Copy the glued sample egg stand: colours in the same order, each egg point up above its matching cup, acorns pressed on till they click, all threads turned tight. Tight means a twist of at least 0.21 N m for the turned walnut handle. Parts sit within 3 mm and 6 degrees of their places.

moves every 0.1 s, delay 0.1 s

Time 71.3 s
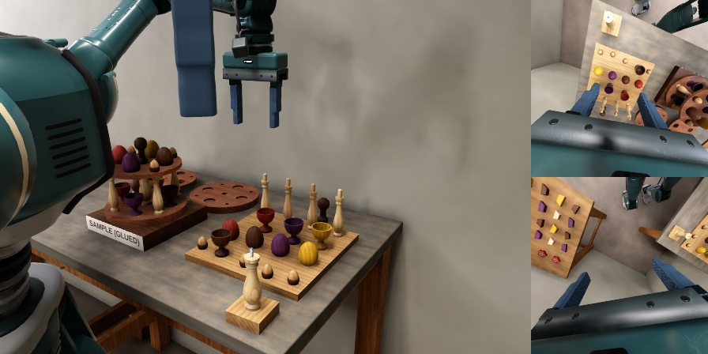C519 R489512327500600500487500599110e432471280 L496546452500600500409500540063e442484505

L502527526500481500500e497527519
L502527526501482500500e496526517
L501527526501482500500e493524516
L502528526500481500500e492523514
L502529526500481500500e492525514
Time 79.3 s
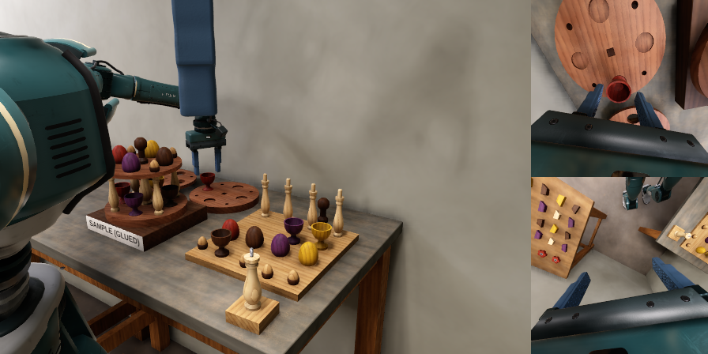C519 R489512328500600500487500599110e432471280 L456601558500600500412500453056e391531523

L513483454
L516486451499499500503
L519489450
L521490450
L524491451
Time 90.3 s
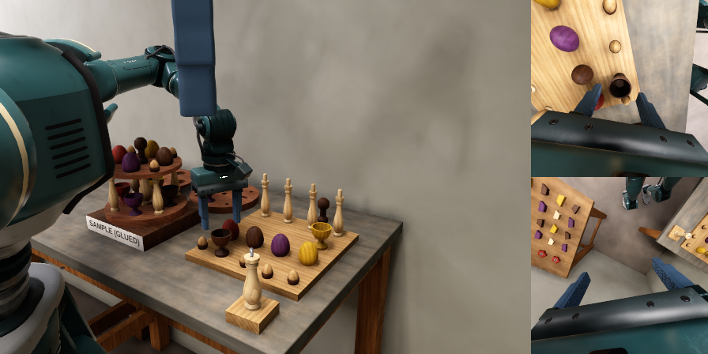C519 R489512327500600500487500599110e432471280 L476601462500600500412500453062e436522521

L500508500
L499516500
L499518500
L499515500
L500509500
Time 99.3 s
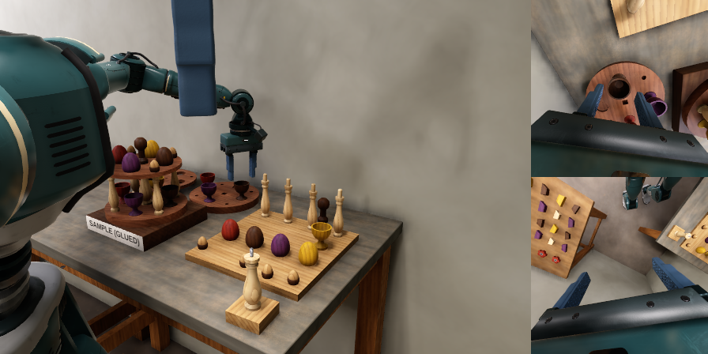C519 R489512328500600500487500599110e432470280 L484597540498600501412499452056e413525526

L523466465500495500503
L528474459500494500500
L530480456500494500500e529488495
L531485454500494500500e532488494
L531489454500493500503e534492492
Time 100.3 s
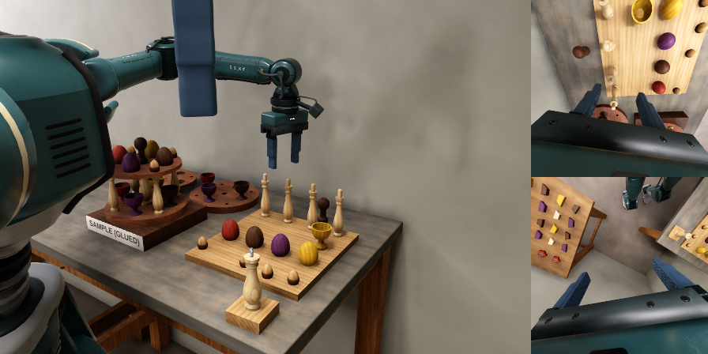C519 R489512327500600500487500599110e432471280 L514579495499600501425500433062e446517516

L531513454499494499500
L528521458500494499500
L525529462500495499500
L517534474
L510535486500499499500e513512488
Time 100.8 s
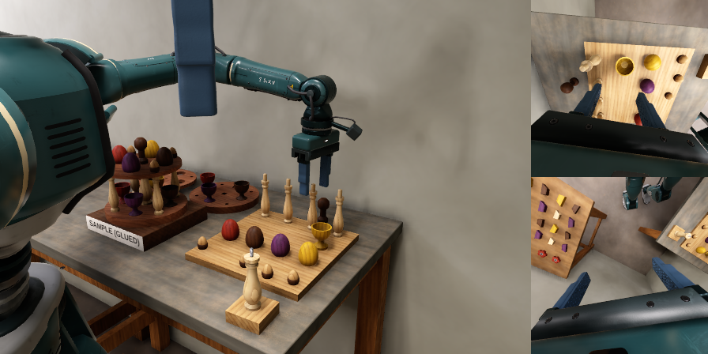C519 R489512327500600500487500599110e432471280 L530589472499600500433500426062e464522503

L504530495
L501523498
L500512500
hold
hold
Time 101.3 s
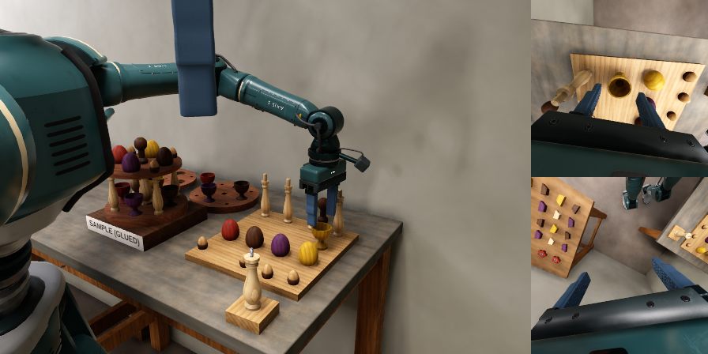C519 R489512327500600500487500599110e432470280 L531601470500600500433500426062e466526501

hold
hold
L500507499
L501514499
L500517499
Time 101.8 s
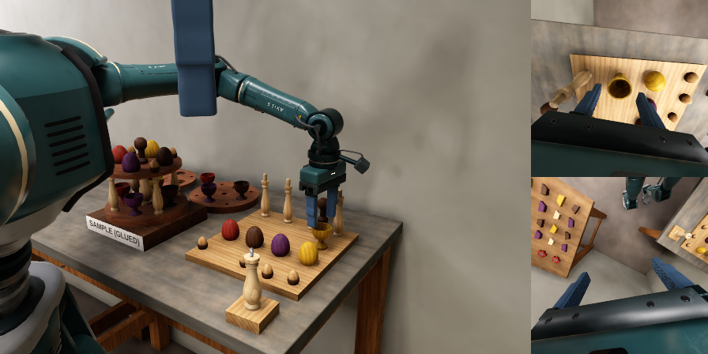C519 R489512327500600500487500599110e432470280 L531604470500600500433500426062e467527501

L500514500
L500508500
hold
hold
L500500500500500500473
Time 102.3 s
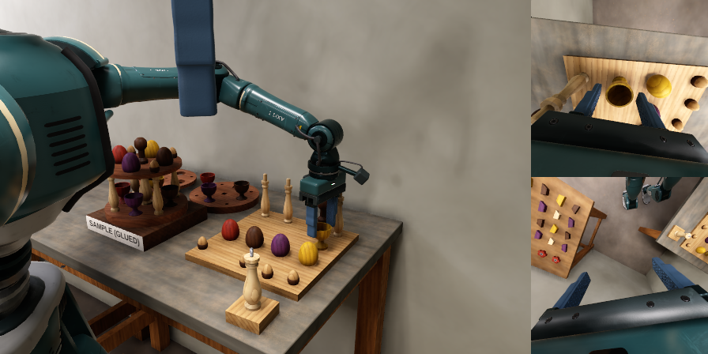C519 R489512327500600500487500599110e432470280 L531608470500600500433500426062e467529500

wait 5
L500500500500500500491
hold
hold
hold
hold
L498491500
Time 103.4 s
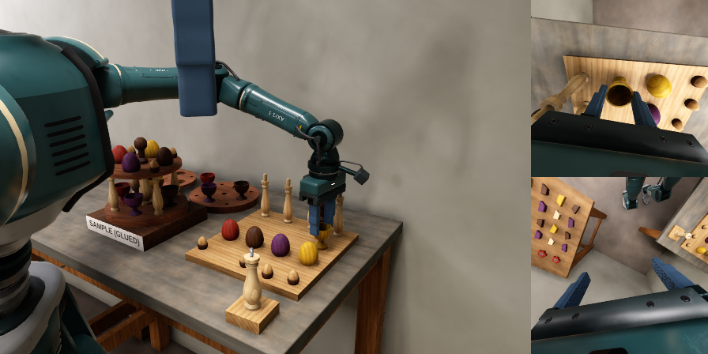C519 R489512327500600500487500599110e432470280 L531608470500600500433500426043e467529500

L494481502
L482475506
L468475511
L459478517
L456481521
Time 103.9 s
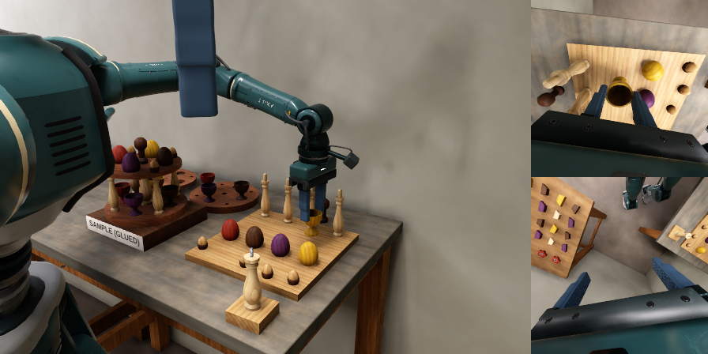C519 R489512327500600500487500599110e432470280 L522597473501600501433501426043e456523510

L456484525
L456486528
L458488531
L460489534
L463491538
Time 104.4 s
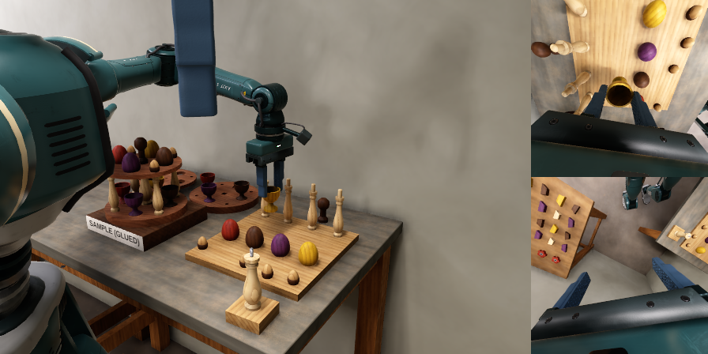C519 R489512327500600500487500599110e432470280 L499589487501600500433501426043e430522523

L466492540
L469493543
L472494545
L477495548
L481496549
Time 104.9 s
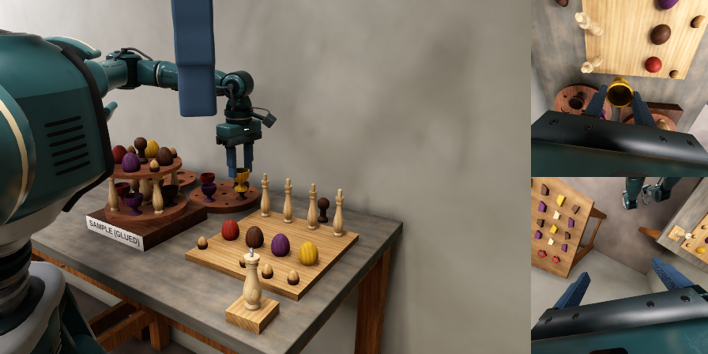C519 R489512327500600500487500599110e432470280 L482585510500600500433500426043e407525526

L484499551
L488501552
L492502553
L496505552
L500508552
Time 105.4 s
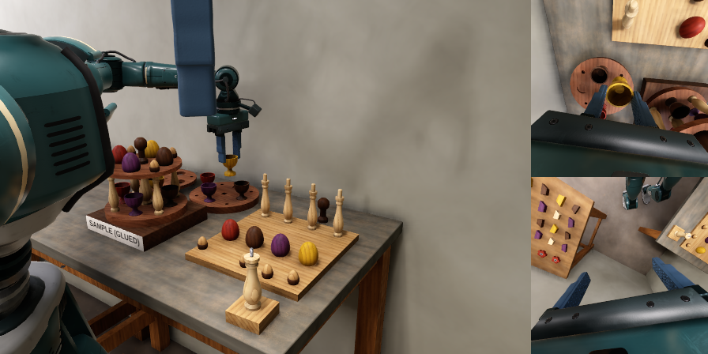C519 R489512327500600500487500599110e432470280 L475585537500600500433500426043e401526525

L504512551
L508518548
Re500501500 L509524543e533497500
L508528531
L507527519501500500500
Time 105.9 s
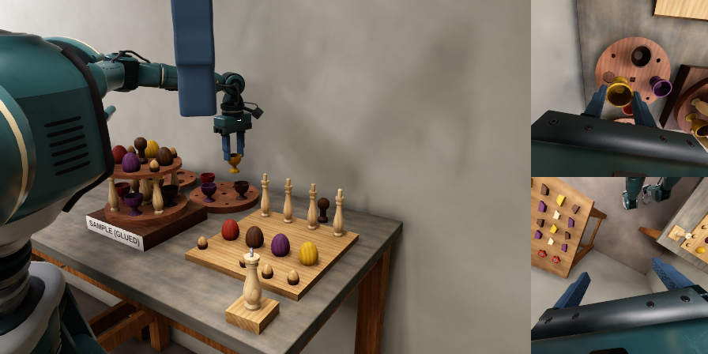C519 R489512328500600500487500599110e432470280 L477595563500600500433500426043e415525525

L503526507
L502520502
L501511500
hold
hold
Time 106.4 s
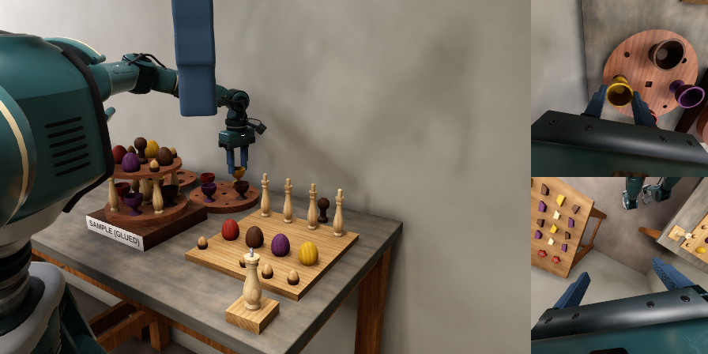C519 R489512328500600500487500599110e432470280 L478605566500600500433500426043e420526525

hold
hold
L500504500
L499507500
L499508500
L500507500
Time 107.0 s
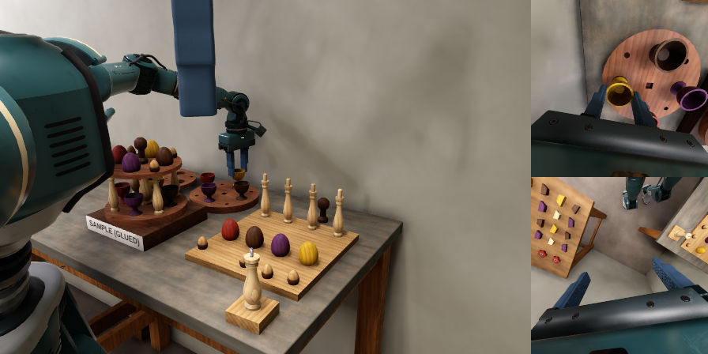C519 R489512327500600500487500599110e432470280 L478607566500600500433500426043e420527525

L500505500
hold
hold
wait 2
L500501500500500500513
hold
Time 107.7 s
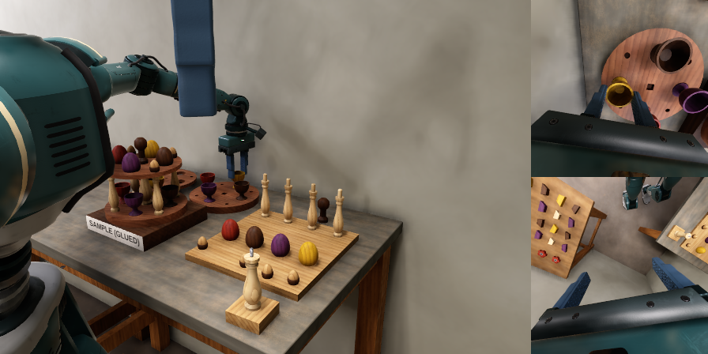C519 R489512327500600500487500599110e432470280 L478608566500600500433500426043e421527525

hold
hold
hold
hold
L500488499
L502476497
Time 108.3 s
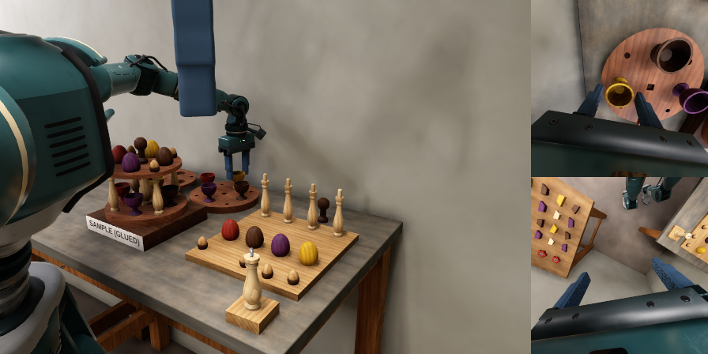C519 R489512327500600500487500599110e432470280 L478608566500600500433500426056e420527525

L506468485500497500500
L511465472500494500492
L515465463500491500500
L517468458500487500486
L518471456500484500500
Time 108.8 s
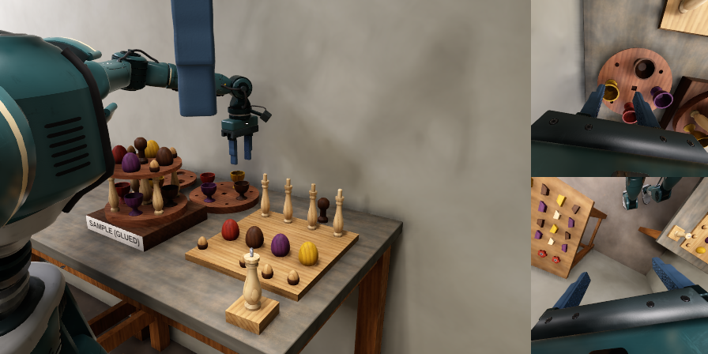C519 R489512327500600500487500599110e432470280 L483590553500600500441500419044e414524526

L518474455500483500497
L519476453499483500500
L519478452499483500500
L520482451500484500500e518489497
L519490453500487500500
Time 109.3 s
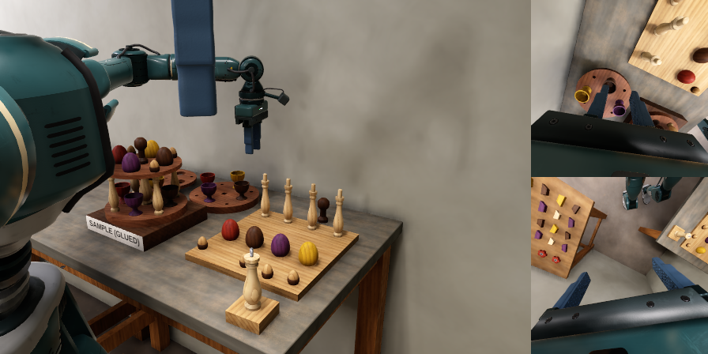C519 R489512327500600500487500599110e432470280 L493577528500600500469501405037e419521525

L516503461499491500500
L510517473
L505522486
L502520496500500500500
L500512500
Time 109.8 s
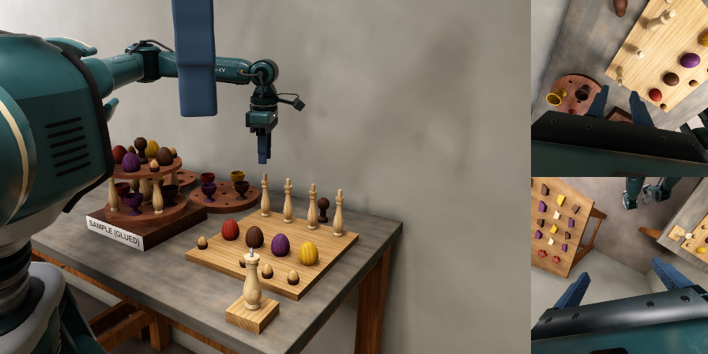C519 R489512328500600500487500599110e432470280 L500582513500600500479500402037e426520524

L500504500
hold
hold
hold
L501507500
L501515500
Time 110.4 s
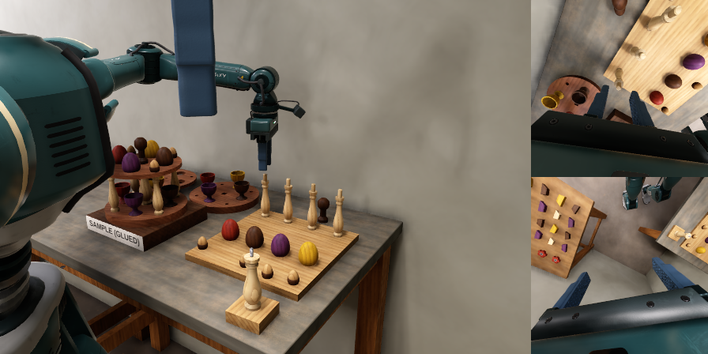C519 R489512327500600500487500599110e432470280 L500584513500600500479500402037e426520524

L500520501
L500521501
L500517500
L500513499
L500507500
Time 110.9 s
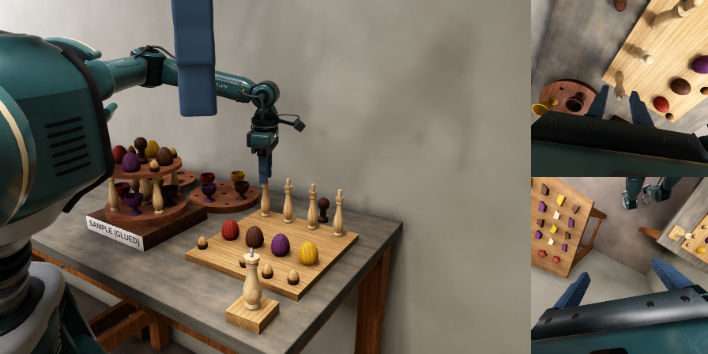C519 R489512327500600500487500599110e432470280 L500594513500600500479500402037e428523524

L500503500
hold
L500500500500500500472
hold
hold
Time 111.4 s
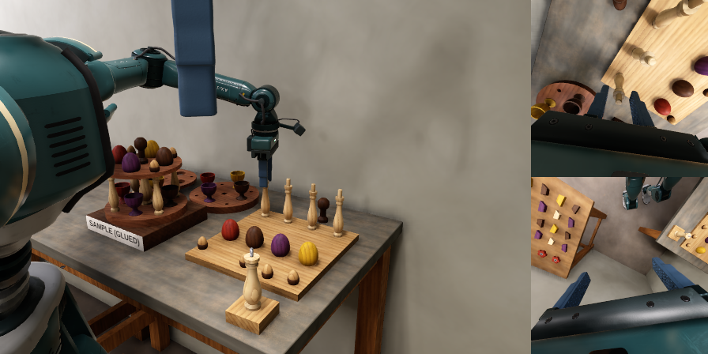C519 R489512327500600500487500599110e432470280 L500595513500600500479500402031e428523524

hold
hold
hold
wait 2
L500490500
L499479502
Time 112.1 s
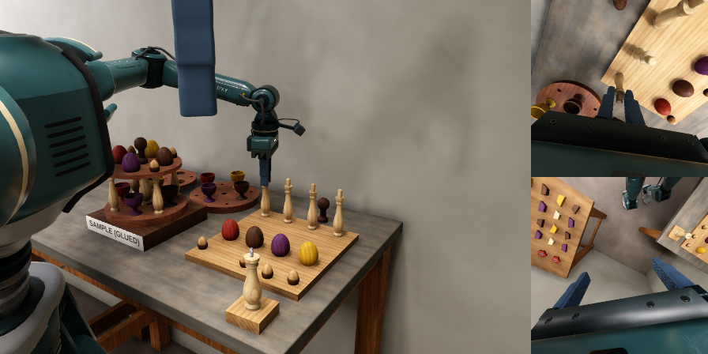C519 R489512327500600500487500599110e432470280 L500595513500600500479500402018e427523524

L495470509
L489465519
L483467529
L479473537
L477479541
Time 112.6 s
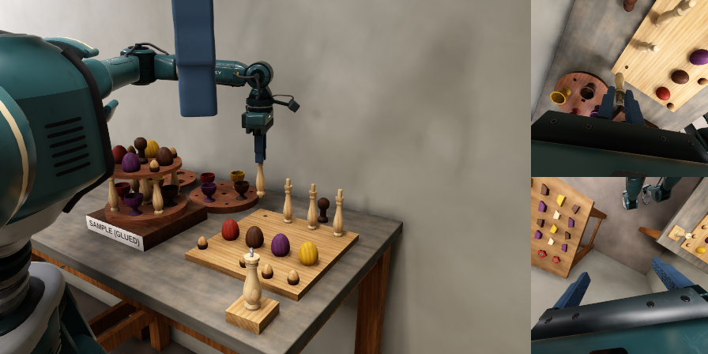C519 R489512327500600500487500599110e432470280 L494579522500600500479500402018e418522525

L476482543
L475486543
L475489544
L475492544
L474496545
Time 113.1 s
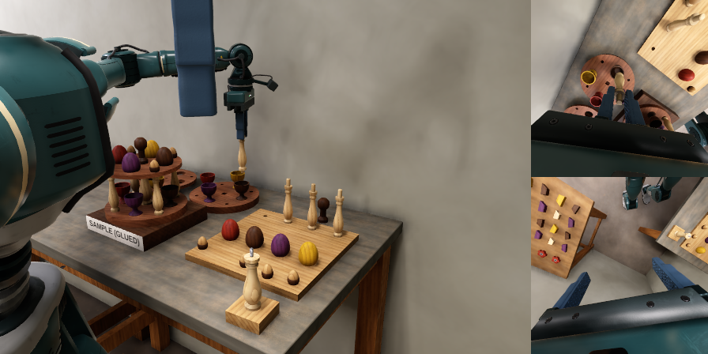C519 R489512327500600500487500599110e432470280 L481570546500600500479500402018e408524526

L475502545
L475509543
L478519539
L481528533
L488532521
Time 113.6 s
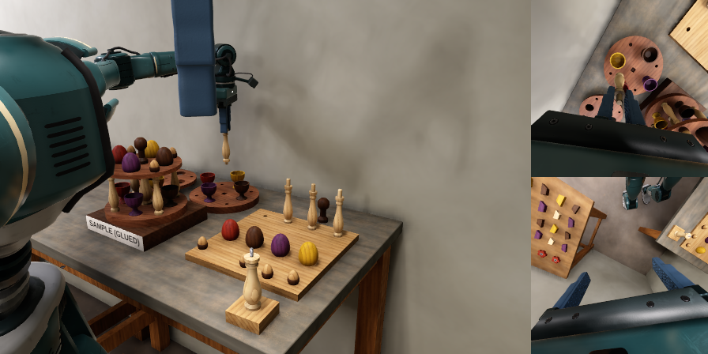C519 R489512327500600500487500599110e432470280 L468576568500600500479500402018e406525526

L495531510
L499526503
L500519501
L500511500
hold
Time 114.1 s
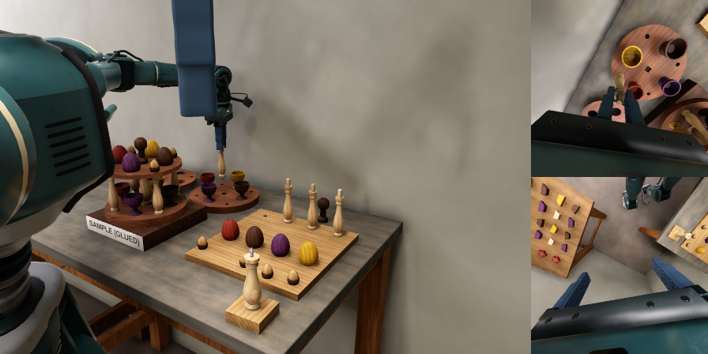C519 R489512327500600500487500599110e432470280 L466589572500600500479500402018e407526526

hold
hold
hold
L500504499
L499508499
L499510499
